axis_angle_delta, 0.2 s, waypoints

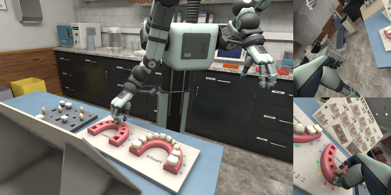R 348 -389 50, 4 -10 -99, 57 -82 10, 16, tips 12 19 104, 13 58 106, 6 37 61, -8 34 55. L 472 46 230, 0 0 -100, -100 0 0, 81, tips 13 10 103, 18 -89 104, 3 -89 105, -11 -90 102. Base. Camera 933 -408 395, -90 19 -39, 20 98 2

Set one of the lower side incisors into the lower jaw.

right position: -0.1 -0.2 1.6; rotation: 0.06 -0.02 1.00 0.2; gripper: 1.4; thumb: 0.0 0.2 0.0; index: 0.0 0.0 0.0; middle: -0.1 0.0 0.1; ring: 0.0 0.0 0.0
left position: 0.0 0.0 0.0
base: 0.0 0.0 0.0
